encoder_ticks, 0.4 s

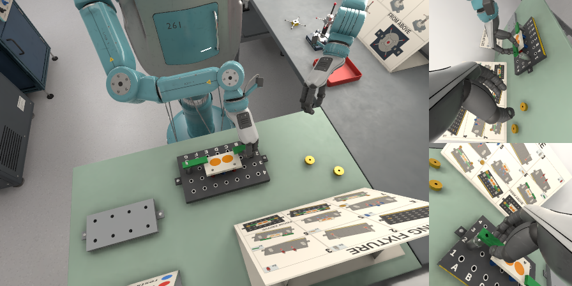R joints 64 -2 -73 84 19 -91 71, 512 77 96, 0 0 -100, 100 4 0, 15, tips 14 31 124, 23 60 126, 6 61 125. L joints 80 83 -87 121 82 -30 -29, 470 297 163, 38 5 -92, -47 87 -15, 38, tips 15 -20 124, 24 -73 125, 6 -73 125. Torso joints 306. Base. Camera 833 -79 719, -50 9 -86, 26 97 -4
2782,2031,1219,3007,2265,1016,2853,15,14,31,124,23,60,126,6,61,125,2964,2991,1060,3426,2982,1708,1719,38,15,-20,124,24,-73,125,6,-73,125,306,0,0,2048

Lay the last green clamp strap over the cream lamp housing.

2770,2031,1212,2996,2255,1033,2856,1,16,45,120,22,52,123,6,54,122,2964,2991,1060,3426,2982,1708,1719,38,15,-20,124,24,-73,125,6,-73,125,306,0,0,2048
